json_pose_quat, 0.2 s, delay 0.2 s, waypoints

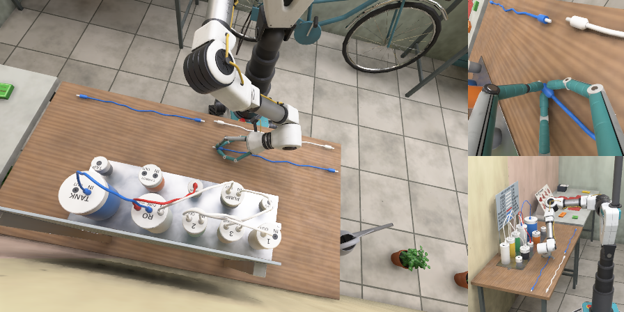R 415 -249 11, -22 -73 -65, 19 62 -76, 10, tips 0 -11 198, 10 3 198, -12 3 198. Base. Camera 808 -358 909, -36 17 -92, 13 98 13
{"arm": {"position": [0.415, -0.249, 0.011], "rotation": [0.062, -0.133, -0.898, 0.414], "gripper": 0.010, "thumb": [0.000, -0.011, 0.198], "index": [0.010, 0.003, 0.198], "middle": [-0.012, 0.003, 0.198]}, "base": [0.000, 0.000, 0.000]}

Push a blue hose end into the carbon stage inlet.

{"arm": {"position": [0.415, -0.248, 0.027], "rotation": [0.062, -0.133, -0.899, 0.413], "gripper": 0.000, "thumb": [0.000, -0.002, 0.195], "index": [-0.007, -0.003, 0.191], "middle": [0.007, -0.004, 0.191]}}
